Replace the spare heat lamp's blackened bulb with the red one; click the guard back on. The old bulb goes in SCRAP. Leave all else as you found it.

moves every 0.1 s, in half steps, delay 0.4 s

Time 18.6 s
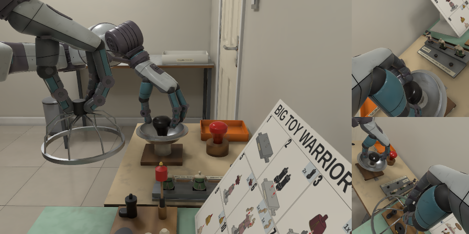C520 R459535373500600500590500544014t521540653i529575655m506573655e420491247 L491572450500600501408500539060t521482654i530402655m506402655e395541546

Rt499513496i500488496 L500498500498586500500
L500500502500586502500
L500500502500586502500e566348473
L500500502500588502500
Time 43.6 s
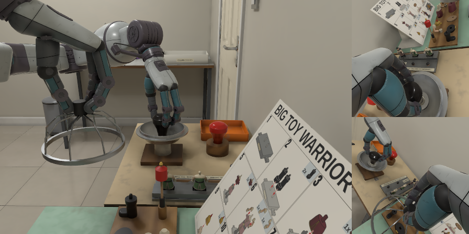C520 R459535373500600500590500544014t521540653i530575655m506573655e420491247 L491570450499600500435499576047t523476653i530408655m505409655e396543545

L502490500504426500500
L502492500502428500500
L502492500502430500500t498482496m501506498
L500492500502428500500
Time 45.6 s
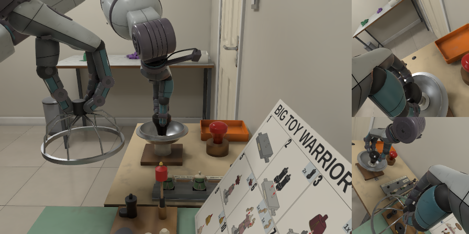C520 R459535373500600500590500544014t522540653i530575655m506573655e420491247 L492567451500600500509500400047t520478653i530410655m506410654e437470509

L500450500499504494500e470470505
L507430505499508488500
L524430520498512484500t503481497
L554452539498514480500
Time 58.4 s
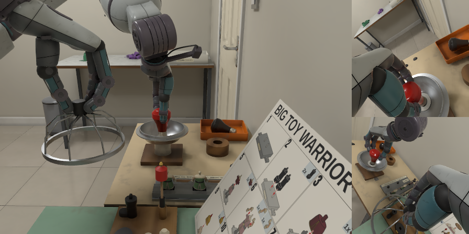C520 R459535373500600500590500544014t521539653i530574655m506573655e420491247 L492566451500600500509500400047t522477653i530410655m505409655e435461503

L502508500498502500500
L500506498498516500500
L498504498498534498500
L500504498498568498500
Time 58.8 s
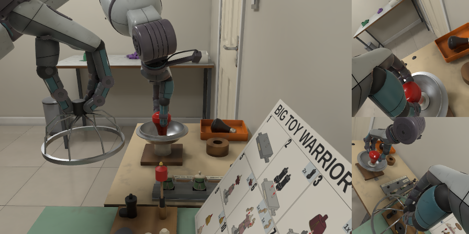C520 R459535373500600500590500544014t521539653i530574655m506573655e420491247 L492568451500600500509500400047t522477653i530410655m505409655e437462503

L500504498498596498500t500482497m501505498
L498502496498612498500
L498502498496612498500
L496502498496598498500
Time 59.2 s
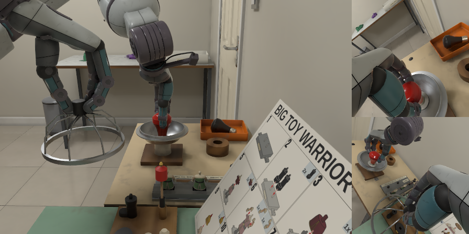C520 R459535373500600500590500544014t521539653i530574655m506573655e420491247 L493569451500600500497500400047t522477653i529410655m505410654e436462504

L496500498496582498500
L498500500498572498500
L498498500498562498500
L498498500498550498500e447604554
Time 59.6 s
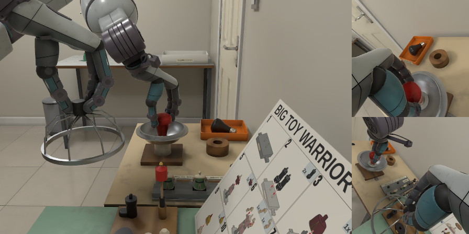C520 R459535373500600500590500544014t521539653i530574655m506573655e420491246 L493569450499600501431500427047t522477653i530410655m506409654e421471521

L498498500498542498500e455564535
L498498500498540500500e458530522
L498498500498542500500
L498498500498544500500t498482497i500512498
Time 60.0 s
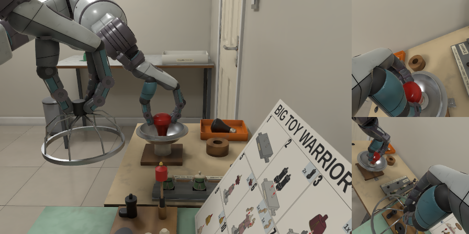C520 R459535373500600500590500544014t521539653i530574655m506573655e420491246 L492570450500600501404500472047t523477653i530410655m506409654e406491538

L498498500498554500500
L498496500500562500500
L498496502500566498500
L500496504498564498500
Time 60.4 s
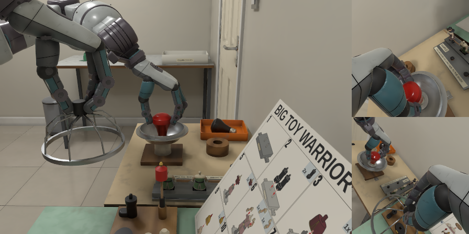C520 R459535373500600500590500544014t521539653i530574655m506573655e420491246 L492570450500600500400500502047t522477653i530410655m506409654e398500543

L500494504498562500500e495534511
L500494504498562500500e506582519
L500496504498566500500
L500496504498572500500
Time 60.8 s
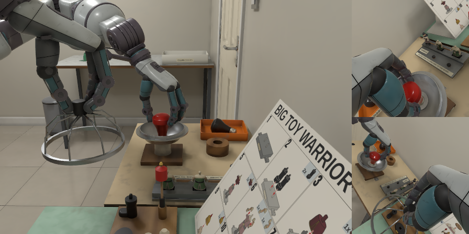C520 R459535373500600500590500544014t521539653i530574655m506573655e420491247 L491570450500600501410499543047t521477653i530410655m506409654e391493543

L500496504500578500500t501483497
L501496506500582500500
L501496506500586500500
L501496506500590500500e596664456
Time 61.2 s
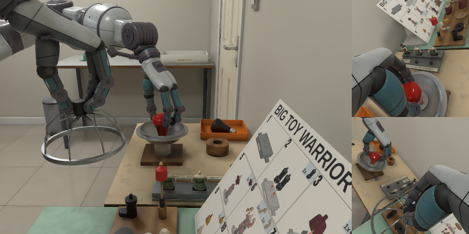C520 R459535373500600500590500544014t521539653i530574655m506573655e420491247 L491570450500600500438500578047t521476653i530409655m506408654e392504546

L501496506500596502500e610650437
L501498506502600502500
L500496504502586502500
Rt500514496 L500496502504564500500
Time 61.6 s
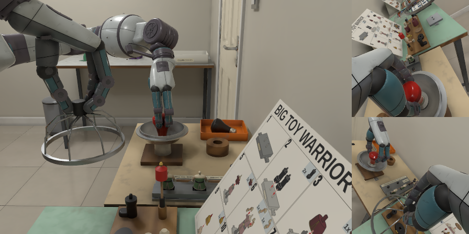C520 R459535373500600500590500544014t521539653i530574655m506573655e420491247 L490570450501600500491501600047t522476653i530409655m506408654e404528544

L498496502504548500500
L498496504502544502500e541514468
L500498502502544502500t503484497m500508498e534484480
L500498502502542500500e528450495
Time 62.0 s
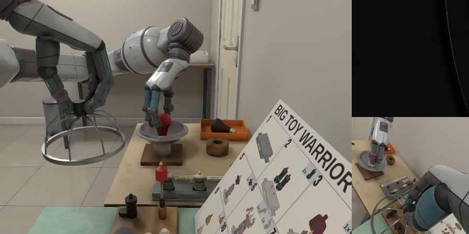C520 R459535373500600500590500544014t521539653i530574655m506573655e420491247 L491570451501600498554501584047t521475653i530408655m506407654e424553532

L498498502502536500500e521432504
L498498502500532500500e517432504
L498498502500530500500e514434503
L500498502500530498500t503482497e510436503
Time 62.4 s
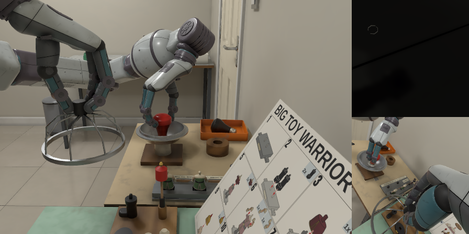C520 R459535373500600500590500544014t521540653i530574655m506573655e420491247 L491570451500600499579500561047t520476653i530409655m505408654e433555525

L500498502500532498500e510436501
L498498502500532500500e510436499
L498498502500532500500e512438495
L500498502500532500500e511438493
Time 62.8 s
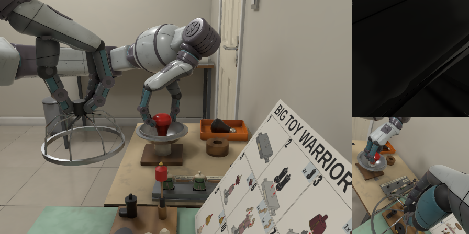C520 R459535373500600500590500544014t521540653i530574655m506573655e420491247 L491570451500600500592500540047t521476653i530410655m505409654e436542526

L500498502500534500500e515438488
L500498502500534498500e515438486
L500500502500534498500e513442487
Re500498502 L498500500500534500500e511444485
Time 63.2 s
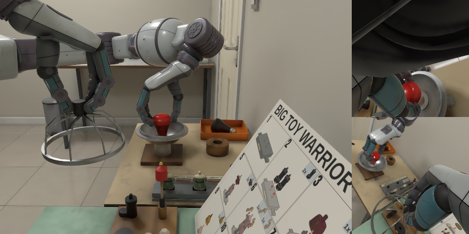C520 R459535373500600500590500544014t521540653i530574655m506573655e420491247 L491570451500600500598500518047t521477653i530410655m505409654e439529525

L498500502500534500500e510448483
L500500502500540498500e510450483
Rt502514496 L500500500502546498500e512446479
L500500500502538500500e508454483
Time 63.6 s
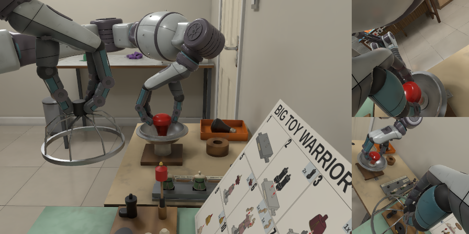C520 R459535373500600500590500544014t521540653i530574655m506573655e420491247 L492570451500600499600500494047t522477653i530410655m505409654e441517523

L500500502500520500500
hold
hold
Lt502482497i499510498m501504499
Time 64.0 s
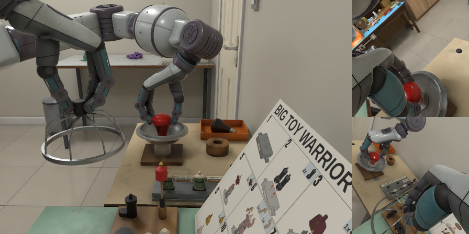C520 R459535373500600500590500544014t521540653i530574655m506573655e420491247 L492570451500600499594500466047t522477653i530410655m505410654e444506519

Lt501491499i500505499m500502500
Lt501500500i501500500m499500500
Lt500501500i500499500m500499500
hold
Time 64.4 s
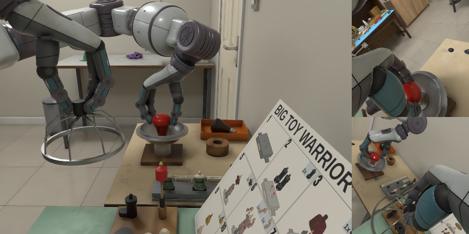C520 R459535373500600500590500544014t521540653i530574655m506573655e420491247 L492570452500600500591500458047t522477653i530410655m505410654e444503518

Lt501500500i500499500m501499500
Lt501501500i500498500m500498500
Lt501504500i500494500m500494500
Lt500505500i500493500m500494500
Lt499503500
Lt499500500i500498500
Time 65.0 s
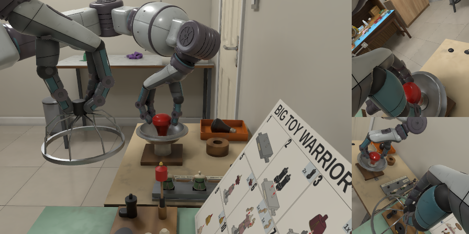C520 R459535373500600500590500544014t521540653i530574655m506573655e420491247 L492570452500600500591500458051t522480654i530409655m505408654e444503518

L500498498502490500500
L498496498502474500500t500498500m501500500
L498498500500446500500
L498498502500414500500e469510529
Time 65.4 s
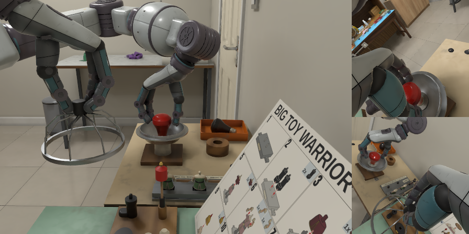C520 R459535373500600500590500544014t521540653i530574655m506573655e420491247 L492570452500600500591500458062t522484654i530402655m505402654e444503518

L498498502498394502500
L498498500498386502500
L498500500498386502500
L498498498498386500500e416554565
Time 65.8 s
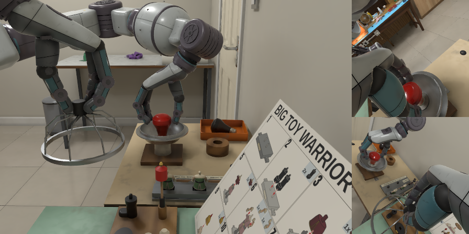C520 R459535372500600500590500544014t521540653i530574655m506573655e420491247 L491569451501600501599499484060t522482654i530402655m506402654e443504519

L498498498498386500500
L498498500498386498500
L500498500498388498500
L500496500496392498500
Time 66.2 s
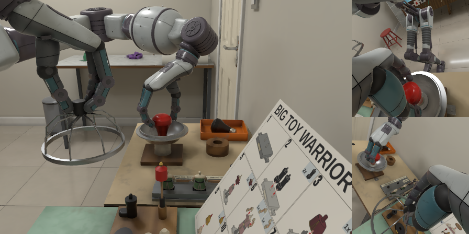C520 R459535373500600500590500544014t521540653i530574655m506573655e420491247 L491570451500600502580499560060t522482654i530402655m506402654e432510529

L500498498496400498500
L500498498498408498500
L500498498498414496500
L500498498498418496500
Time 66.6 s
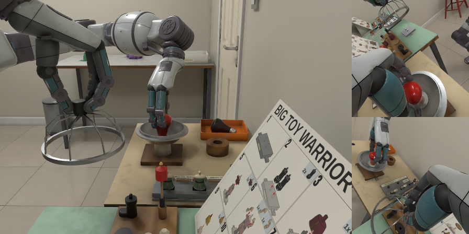C520 R459535373500600500590500544014t521540653i530574655m506573655e420491247 L491570451499600502512498599060t522482654i530402655m506402654e413520541

L500500498500418498500
L502500498500420498500
L502500498500420498500
L502500498502420498500
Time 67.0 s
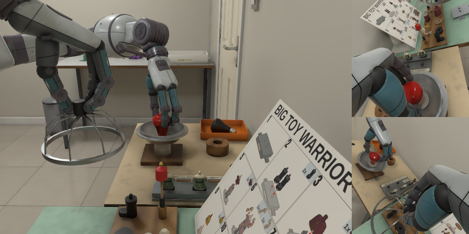C520 R459535373500600500590500544014t521540653i530574655m506573655e420491247 L491569450499600501448499586060t522482654i530402655m506402654e397526546

L502502498502418498500
L502502498502416500500
L502502500502412500500
L504500500504406500500
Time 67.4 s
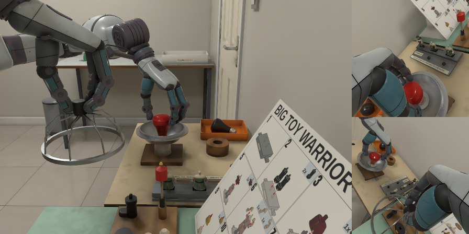C520 R459535373500600500590500544014t521540653i530574655m506573655e420491247 L491569450499600499410499543060t522482654i530402655m506402654e393527548

Re500502500 L504500500504402502500e612460455
L504502500504398502500
L504500502504392502500e622446431
L502502500506398503500
